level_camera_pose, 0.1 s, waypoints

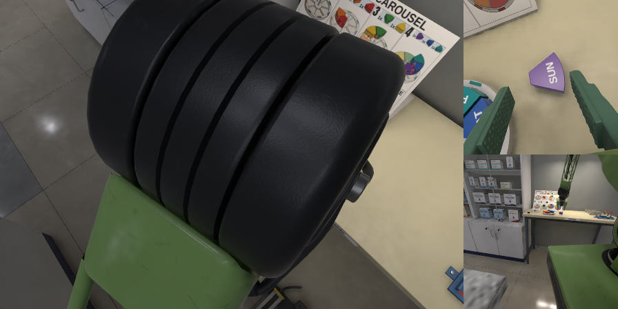R 257 732 377, 51 77 40, 58 3 -81, 64. Base. Camera 1596, -3 90 44, 100 3 0
R564683344551577540558503419064 B500500500

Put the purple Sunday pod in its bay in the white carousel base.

R565683343555574538557501418064
